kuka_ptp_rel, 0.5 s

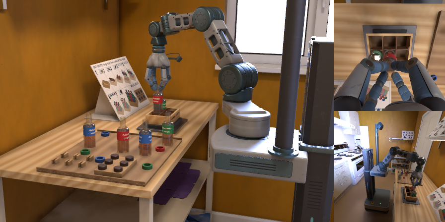R joints 66 -37 29 78 0 73 -75, 515 -366 981, 0 0 -100, 69 72 0, 16, tips 0 -15 157, 18 0 157, 0 20 157, -17 0 157. Torso joints 570. Base. Camera -69 1365 1331, 29 -93 -25, -95 -30 1

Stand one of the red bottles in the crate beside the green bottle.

PTP_REL {A1 0.34, A2 -0.44, A3 0.60, A4 1.60, A5 0.03, A6 -2.19, A7 0.06}
GRIP(1.2)
SET_index({index_x -0.2, index_y 1.0, index_z -0.2})
SET_ring({ring_x -0.1, ring_y 1.0, ring_z 0.0})
